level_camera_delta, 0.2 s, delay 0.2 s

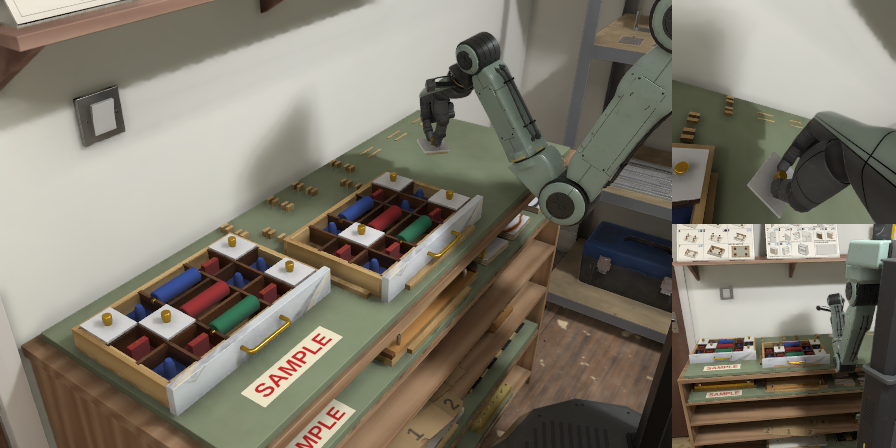R 223 638 1460, 0 100 1, -34 0 94, 2, tips 20 41 148, 21 71 149, 8 54 76, -13 51 68. Base. Camera 777, 0 51 86, 100 1 0

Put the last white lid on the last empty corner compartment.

R434500425499476501498t500507498i501494498m500500500r500500500 B500500500
